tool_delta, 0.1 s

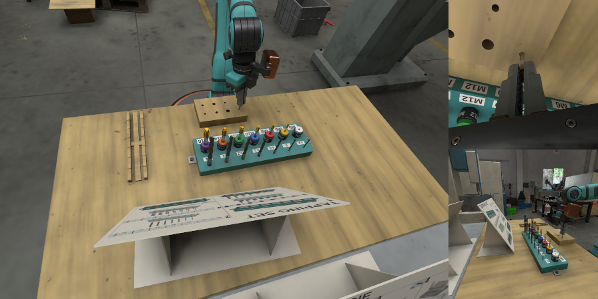R 119 551 579, 11 99 -11, 68 1 73, 4. Camera 627, 9 83 56, 99 -11 0

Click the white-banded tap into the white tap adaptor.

R484503466500500500496
